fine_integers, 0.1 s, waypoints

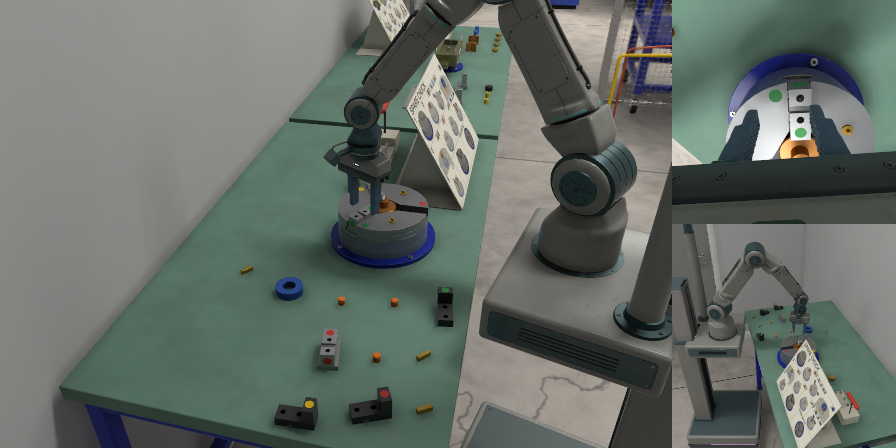R 503 25 979, 1 0 -100, 97 -24 0, 50. Base. Camera -47 1029 1679, 44 -71 -55, -86 -51 -4
50307,2531,97862,24720,19379,107,4995,0,0,0

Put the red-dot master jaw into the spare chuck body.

49184,6562,97240,27415,15284,18,4995,31,0,-8
